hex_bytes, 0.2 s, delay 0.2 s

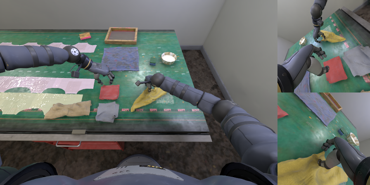R 67 631 484, 0 100 1, -17 0 99, 42, tips 15 18 124, 24 75 125, 6 75 125, -10 41 66, -21 39 60. L -192 507 427, 0 100 0, -98 0 -17, 32, tips 15 -23 124, 24 -70 125, 6 -70 125, -10 -40 66, -21 -39 60. Base. Head 0 55. Camera 1499, 0 82 57, 100 0 0

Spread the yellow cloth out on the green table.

8038058268008008008D5800800800800800800800800800800800800800800800800800800800800800A9C800800800800800800800800800800800800800800800800800800800800
